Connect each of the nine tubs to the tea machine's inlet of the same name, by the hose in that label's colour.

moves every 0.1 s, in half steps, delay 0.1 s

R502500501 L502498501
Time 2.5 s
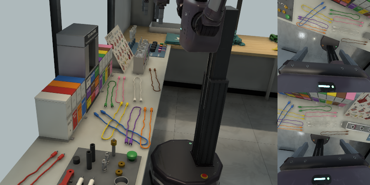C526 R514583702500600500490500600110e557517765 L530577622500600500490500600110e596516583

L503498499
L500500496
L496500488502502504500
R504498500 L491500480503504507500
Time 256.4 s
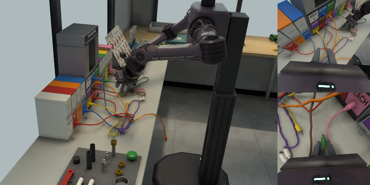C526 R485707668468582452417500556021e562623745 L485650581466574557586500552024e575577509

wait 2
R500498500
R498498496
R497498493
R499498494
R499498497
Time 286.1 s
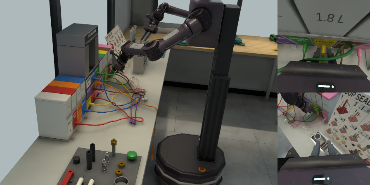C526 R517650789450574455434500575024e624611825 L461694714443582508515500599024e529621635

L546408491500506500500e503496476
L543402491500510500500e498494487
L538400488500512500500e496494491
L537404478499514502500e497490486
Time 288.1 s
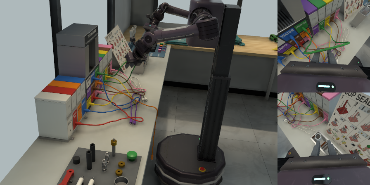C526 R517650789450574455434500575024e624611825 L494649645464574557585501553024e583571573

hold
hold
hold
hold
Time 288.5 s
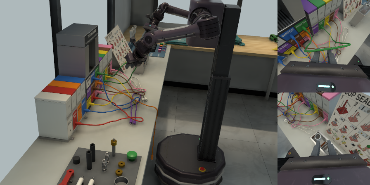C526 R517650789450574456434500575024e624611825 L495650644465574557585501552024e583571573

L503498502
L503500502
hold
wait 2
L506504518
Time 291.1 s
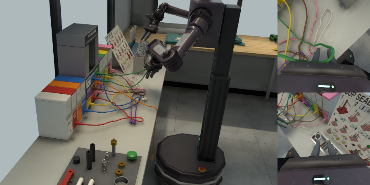C526 R517650789450574455434500575024e624611825 L528687698478592533583500555024e550622599

hold
hold
hold
hold
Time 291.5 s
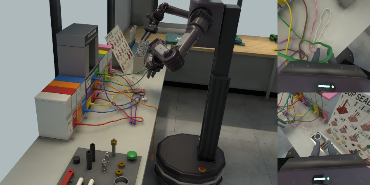C526 R517650789450574455434500575024e624611825 L529686697478591534584500555024e551620597

hold
L500500496
L500500496
hold
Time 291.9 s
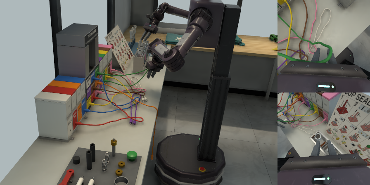C526 R517650789450574455434500575024e624611825 L529686697478591534584500555024e551620597

hold
L506500501502494501500
L510500506503488502500
L516502517504480505500
L519504523506472506500
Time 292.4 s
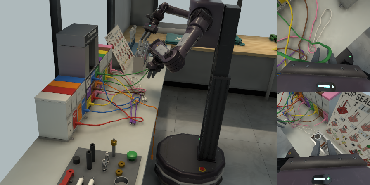C526 R517650789450574455434500575024e624611825 L530686697476591534581500558024e552621597

L522504525507468507500
L525504525509468508500
L525504525508468510500
L522502521506470509500
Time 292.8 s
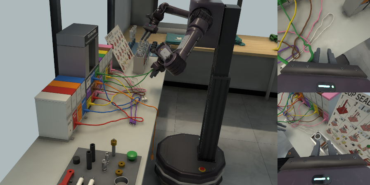C526 R517650789450574455434500575024e624611825 L535687703464588532566500575024e555626600

L517500515504478505500
L509502508502486504500
hold
L501500498502498501500
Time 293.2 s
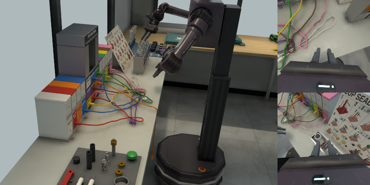C526 R517650789450574455434500575024e624611825 L538688707455585527552500586024e549626605

hold
hold
L494492487502502501500
L484482473501506503500
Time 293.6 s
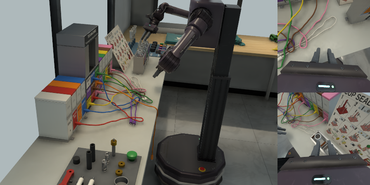C526 R517650789450574455434500575024e624611825 L538688707454585527551500586024e548625605

L469470451502510504500
L459462433502514504500
L452456426504516505500e538418423
L451456423504518505500
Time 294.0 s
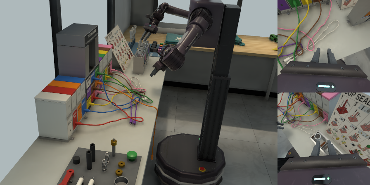C526 R517650789450574455434500575024e624611825 L531682698455583531557500582024e553616593

L448454424504516505500
L450456425504516505500
L451454427504516505500
L450454425504516505500
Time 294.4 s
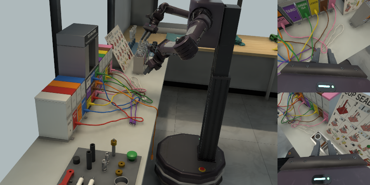C526 R517650789450574455434500575024e624611825 L520672681456581540567500574024e564595578

L450454425504516505500
L450454425505518503500
L451454427505518503500
L451454427505516503500
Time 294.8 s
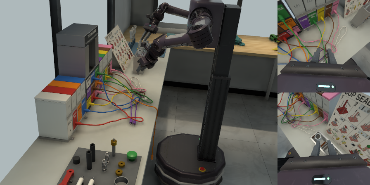C526 R517650789450574455434500575024e624611825 L509662664459578548576500565024e577580573

L452454428505516503500
L456458431505516503500
L466468448503512502500
L479478469502508501500
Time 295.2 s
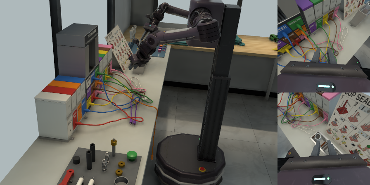C526 R517650789450574455434500575024e624611825 L498652648464575555583500555024e584574572

L492490486502504501500
L498496496
hold
hold
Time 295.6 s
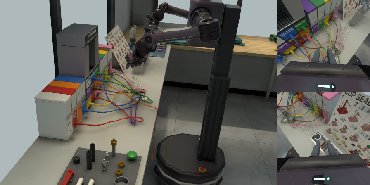C526 R517650789450574456434500575024e624611825 L495650644465574557586500552024e584574572

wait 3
L503500502
hold
hold
L502498501
hold
B500502500
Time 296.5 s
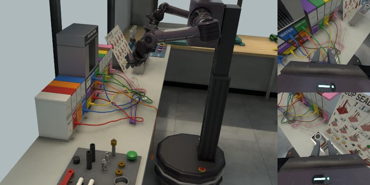C526 R517650789450574456434500575024e624611825 L495650644465574557585500552024e584574572

B500506500
B500513500
B500520500
B500528500
